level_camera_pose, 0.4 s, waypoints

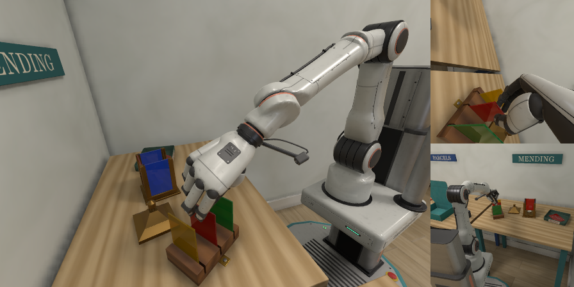R -44 332 377, -40 89 23, -63 -8 -77, 13, tips 22 50 177, 33 84 178, 9 84 178, -14 57 94, -30 56 85. Camera 473, -2 40 92, 100 5 0
R489583344460589523437492423013t500500500i500500500m500500500r500500500l500500500

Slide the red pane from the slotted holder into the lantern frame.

R489586344460588523437492423000t500507500i500494500m500492500
